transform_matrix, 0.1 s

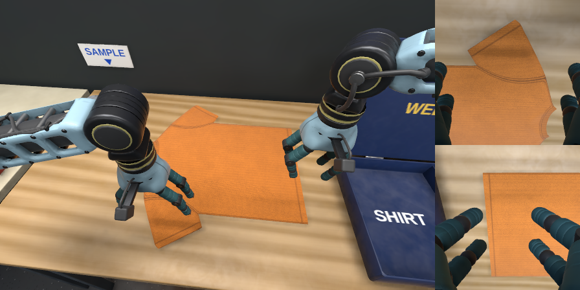R 401 -151 1011, 1 0 -100, -1 100 0, 45, tips 19 -31 131, 19 31 131, -19 31 131, -19 -31 131. L 324 154 961, 0 0 -100, -1 100 0, 112, tips 19 66 131, 19 -66 131, -19 -66 131, -19 66 131. Base. Head 6 49. Camera 131 8 1366, 65 7 -75, 10 -100 0
right matrix: -1.000 -0.008 0.005 0.401 -0.008 1.000 0.001 -0.151 -0.005 0.001 -1.000 1.011; gripper: 0.045; thumb: 0.019 -0.031 0.131; index: 0.019 0.031 0.131; middle: -0.019 0.031 0.131; ring: -0.019 -0.031 0.131
left matrix: -1.000 -0.006 0.001 0.324 -0.006 1.000 0.001 0.154 -0.001 0.001 -1.000 0.961; gripper: 0.112; thumb: 0.019 0.066 0.131; index: 0.019 -0.066 0.131; middle: -0.019 -0.066 0.131; ring: -0.019 0.066 0.131
base: 0.000 0.000 0.000
head: 0.100 0.850

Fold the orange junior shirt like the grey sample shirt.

right matrix: -1.000 -0.008 0.003 0.384 -0.008 1.000 0.000 -0.164 -0.003 0.000 -1.000 0.979; gripper: 0.046
left matrix: -1.000 -0.006 0.002 0.324 -0.006 1.000 0.001 0.154 -0.002 0.001 -1.000 0.961
head: 0.101 0.851
